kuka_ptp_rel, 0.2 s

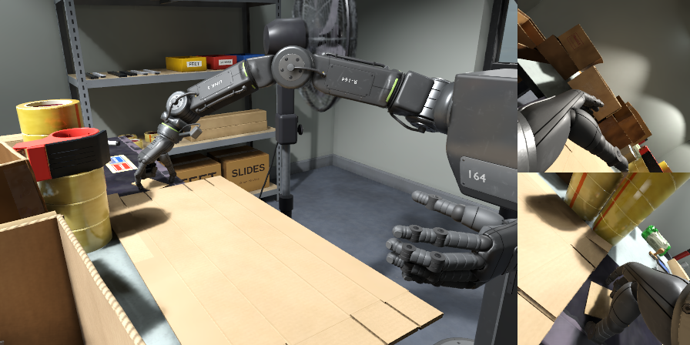R joints -61 136 -15 45 32 44 112, 568 -609 769, 0 0 -100, 100 3 0, 45, tips 11 -1 101, 12 77 101, 5 36 63, -8 34 56, -18 33 50. L joints 10 -5 -3 137 -154 55 -100, 504 84 936, 47 -86 17, -88 -47 4, 81, tips 13 10 103, 18 -89 104, 3 -90 105, -11 -90 102, -24 -88 86. Torso joints 506. Camera 828 318 1114, -49 -81 -33, -85 52 -2

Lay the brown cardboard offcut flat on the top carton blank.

R: PTP_REL {A1 -1.00, A2 -0.23, A3 0.66, A4 -0.35, A5 0.24, A6 -0.29, A7 -0.36}
R: GRIP(37.5)
R: SET_thumb({thumb_x -0.1, thumb_y 2.9, thumb_z -3.6})
R: SET_index({index_x 0.0, index_y -0.7, index_z -1.9})
L: PTP_REL {A1 0.02, A2 0.00, A3 -0.01, A4 -0.08, A5 -0.01, A6 -0.03, A7 -0.01}
